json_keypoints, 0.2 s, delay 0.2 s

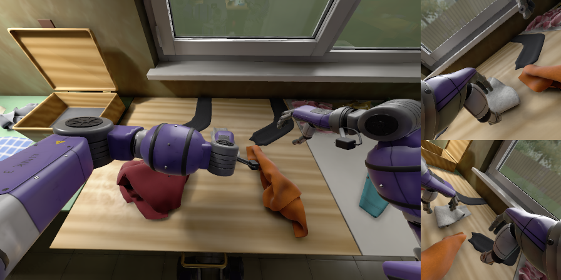R 470 -263 932, 15 8 -98, 87 46 18, 55, tips 15 12 124, 21 82 126, 4 82 125, -12 82 122. L 463 -59 835, 17 -2 -99, -98 12 -17, 55, tips 15 -12 125, 21 -82 126, 4 -82 125, -12 -84 122. Base. Head 0 53. Camera 165 0 1293, 61 0 -79, 0 -100 0
{"right": {"points": [451.6, -272.6, 1050.1, 437.4, -279.8, 925.4, 502.9, -245.3, 938.5], "thumb": [14.8, 11.8, 124.3], "index": [21.2, 82.1, 125.6], "middle": [3.8, 81.9, 125.0], "ring": [-12.4, 82.5, 121.7]}, "left": {"points": [443.2, -56.4, 953.0, 426.2, -54.4, 828.4, 499.9, -63.4, 840.9], "thumb": [15.0, -11.6, 124.6], "index": [20.7, -81.7, 125.5], "middle": [4.3, -82.3, 125.2], "ring": [-12.3, -83.6, 121.8]}, "base": [0.0, 0.0, 0.000], "head": [0.000, 0.919]}

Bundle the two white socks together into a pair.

{"right": {"points": [451.7, -272.6, 1050.1, 437.3, -279.9, 925.3, 503.1, -245.3, 938.6], "thumb": [14.7, 11.9, 124.3], "index": [21.4, 82.6, 124.9], "middle": [3.9, 81.3, 125.6], "ring": [-12.0, 82.9, 121.1]}, "left": {"points": [443.4, -56.9, 941.2, 434.7, -56.1, 818.0, 492.0, -63.2, 827.9], "thumb": [14.9, -18.8, 124.6], "index": [20.7, -72.6, 125.5], "middle": [4.3, -72.8, 125.2], "ring": [-12.3, -72.3, 121.8]}, "base": [-0.2, 0.2, 0.000]}
